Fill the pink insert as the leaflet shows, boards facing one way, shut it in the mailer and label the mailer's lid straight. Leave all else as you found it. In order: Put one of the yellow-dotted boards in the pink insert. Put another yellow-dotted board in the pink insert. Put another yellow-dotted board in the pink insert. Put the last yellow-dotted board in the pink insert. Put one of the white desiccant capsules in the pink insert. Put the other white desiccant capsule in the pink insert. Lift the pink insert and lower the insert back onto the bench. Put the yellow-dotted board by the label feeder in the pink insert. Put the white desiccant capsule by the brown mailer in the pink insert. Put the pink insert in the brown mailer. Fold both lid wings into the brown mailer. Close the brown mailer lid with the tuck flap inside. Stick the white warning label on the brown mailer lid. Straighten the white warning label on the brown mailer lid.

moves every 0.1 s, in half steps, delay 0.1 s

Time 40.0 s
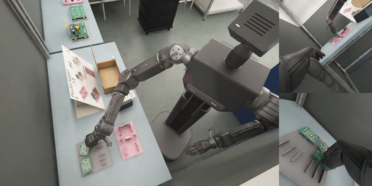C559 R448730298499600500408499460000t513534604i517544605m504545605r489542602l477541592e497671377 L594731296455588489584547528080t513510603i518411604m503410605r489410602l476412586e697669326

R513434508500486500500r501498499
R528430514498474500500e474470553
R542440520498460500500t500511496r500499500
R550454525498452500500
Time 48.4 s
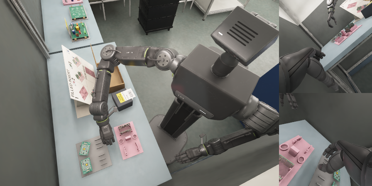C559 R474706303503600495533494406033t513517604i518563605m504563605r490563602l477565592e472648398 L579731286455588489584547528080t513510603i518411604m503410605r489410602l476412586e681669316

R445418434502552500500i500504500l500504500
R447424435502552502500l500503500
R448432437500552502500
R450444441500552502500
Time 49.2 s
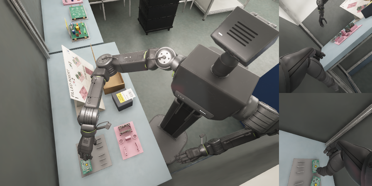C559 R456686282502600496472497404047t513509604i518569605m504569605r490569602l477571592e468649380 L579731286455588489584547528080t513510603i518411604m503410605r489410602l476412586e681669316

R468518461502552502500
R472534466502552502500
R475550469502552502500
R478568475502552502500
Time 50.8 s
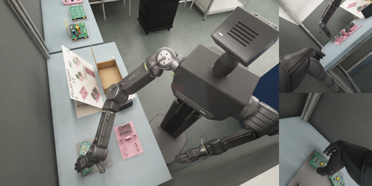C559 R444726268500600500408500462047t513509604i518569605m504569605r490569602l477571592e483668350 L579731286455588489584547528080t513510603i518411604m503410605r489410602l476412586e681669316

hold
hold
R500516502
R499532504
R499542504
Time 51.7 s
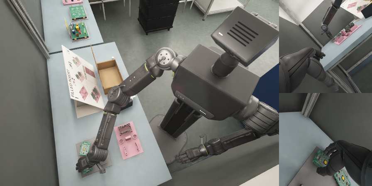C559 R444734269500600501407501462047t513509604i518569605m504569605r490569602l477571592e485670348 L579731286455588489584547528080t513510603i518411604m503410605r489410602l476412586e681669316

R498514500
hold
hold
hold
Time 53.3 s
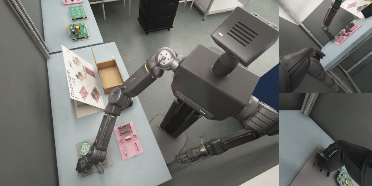C559 R442736268500600500407500462027t513523605i518562605m504563605r489557602l477558592e486670346 L579731286455588489584547528080t513510603i518411604m503410605r489410602l476412586e681669316

R494498499t501507498i500493499m500494499r500499500l500499500
R493498497i500496499
R492492499t500504499i500496500m500497500l500499500
R490488502r500499500
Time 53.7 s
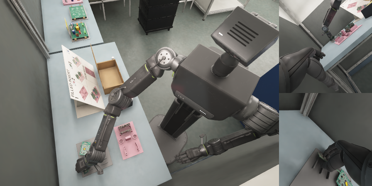C559 R440736267500600500407500462014t514529603i517554604m504556604r489556602l477557592e486670345 L579731286455588489584547528080t513510603i518411604m503410605r489410602l476412586e681669316

R488486504t500503500i500497500m500498500
R489488506t500505499i500496499m500497499
R491488507t500506499i500496499r500499500l500499500
R495486507t499494502i500503501m500500501r500497500l500498500
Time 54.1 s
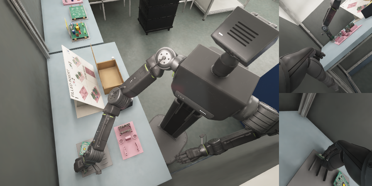C559 R438734268500600500407500462006t514533602i517550604m504553604r489555602l477556592e486669345 L579731286455588489584547528080t513510603i518411604m503410605r489410602l476412586e681669316

R497482505t499497502i500501501m500501501e487492508
Rt500501500i500498500m500499500e489492506
R500490502t501509497i500494498m500497499
Rt500496500i500501500m500498500
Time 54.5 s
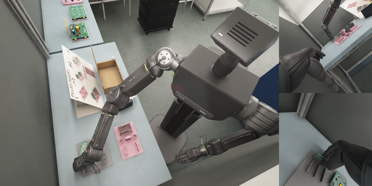C559 R438732268500600500407500462006t513532603i517549605m504553605r489552602l477554592e484668346 L579731286455588489584547528080t513510603i518411604m503410605r489410602l476412586e681669316

Rt499493502
Rt499491503i501505502
Rt500496501i500502501
R500490502t500499500
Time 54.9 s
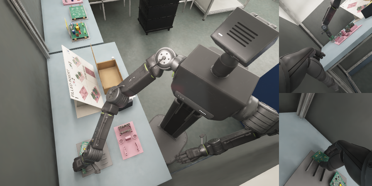C559 R438732268500600500407500462012t512527605i518552605m504551605r489552602l477554592e484668347 L579731286455588489584547528080t513510603i518411604m503410605r489410602l476412586e681669316

R500486502
R500486502
hold
hold
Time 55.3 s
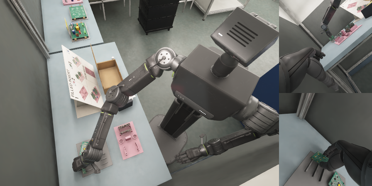C559 R438730268500600500407500462012t513527604i517552606m504551605r489552602l477554592e483667347 L579731286455588489584547528080t513510603i518411604m503410605r489410602l476412586e681669316

hold
Ri500498500l500499500
Rt500505500i500494500m500496500r500495500l500495500
hold
Rt500505500i500494499m500495500r500495500l500495500
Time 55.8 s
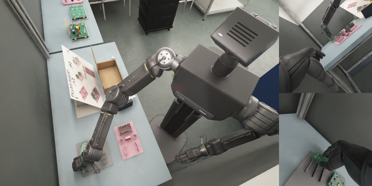C559 R438730268500600500407500462006t513530605i517548606m504549605r489549602l477551592e483667347 L579731286455588489584547528080t513510603i518411604m503410605r489410602l476412586e681669316

Rt500505500i500494499m500495500r500495500l500495500
Rt500504500m500495500r500495500l500495500
Rt500502500m500495500l500496500
Rt500505498i500499499m500500499r500495500l501495500
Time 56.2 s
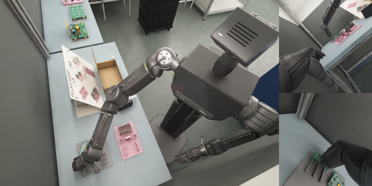C559 R438730268500600500407500462000t513532605i517543605m504545606r489544602l476546592e483667347 L579731286455588489584547528080t513510603i518411604m503410605r489410602l476412586e681669316

Rt501510496i500497499m500500499
Rt501514494i500496498m500499498
R502498502t501512496i500494498r501498499
R502480502i499492497m500497499r501497499
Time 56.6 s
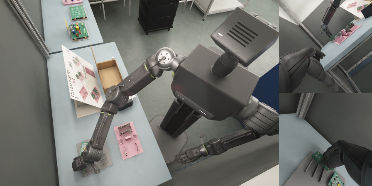C559 R438730268500600500407500462000t513534604i518544605m503545605r489542603l477542592e483667347 L579731286455588489584547528080t513510603i518411604m503410605r489410602l476412586e681669316

R505454503500496500500
R512438502500486500500
R523442505500472500500
R531458505500460502500
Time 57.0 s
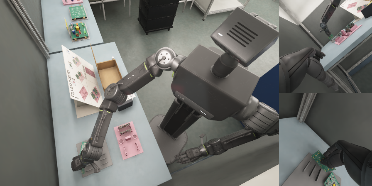C559 R439724268500600500409500459000t513534604i517544605m503544605r490540603l477541592e481666350 L579731286455588489584547528080t513510603i518411604m503410605r489410602l476412586e681669316

R537474506500454502500
R539484506498452500500
R539488506498450500500
R539488506498450500500
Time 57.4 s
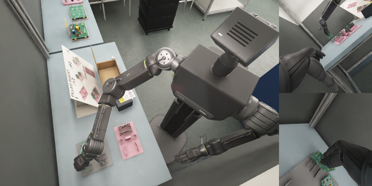C559 R444719269499600499422499437000t513534604i517544605m503544605r490540603l477541592e478665357 L579731286455588489584547528080t513510603i518411604m503410605r489410602l476412586e681669316

R540486508498450500500
R544488511498452500500e483482535
R547488515500452500500
R549488519500450500500
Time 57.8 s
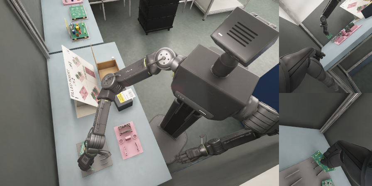C559 R451717270498600498442497418000t513534604i517544605m503544605r490540603l477541592e476663363 L579731286455588489584547528080t513510603i518411604m503410605r489410602l476412586e681669316

R552488522500450500500
R555486526498450500500
R559488529498450500500
R562488533498450500500t499511496
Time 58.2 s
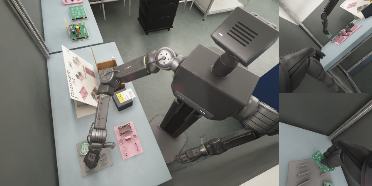C559 R459715273498600498467497406000t513534604i517544605m503544605r490540602l477541592e473660369 L579731286455588489584547528080t513510603i518411604m503410605r489410602l476412586e681669316

R564488537498450500500
R567488542500450500500
R572488545500450500500
R574488547500450500500
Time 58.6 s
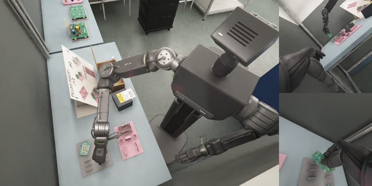C559 R469713279498600496494496400000t513534604i517544606m503544605r490540603l477541592e472657376 L579731286455588489584547528080t513510603i518411604m503410605r489410602l476412586e681669316

R574488549500450500500
R575488551498450500500
R577488553498450500500
R579488552500450500500
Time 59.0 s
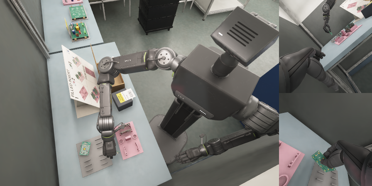C559 R481711287498600495522495403000t513534604i517544606m503544605r490540603l477541592e470654383 L579731286455588489584547528080t513510603i518411604m503410605r489410602l476412586e681669316

R579488552500452500500
R563490543500460500500
R541494528
hold
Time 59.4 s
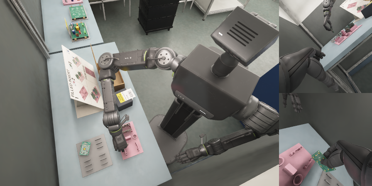C559 R493710294499600494546495411000t513534604i517544606m503544605r490540603l477541592e470651388 L579731286455588489584547528080t513510603i518411604m503410605r489410602l476412586e681669316

hold
hold
hold
B499501500
B491504500
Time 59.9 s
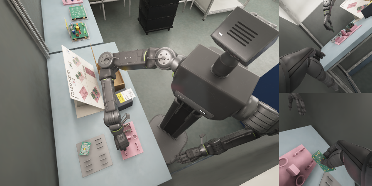C559 R494710295499600494548495412000t513534604i517544606m503544605r490540603l477541592e470651389 L579731286455588489584547528080t513510603i518411604m503410605r489410602l476412586e681669316

B479509501
B473513502
B477511501
hold
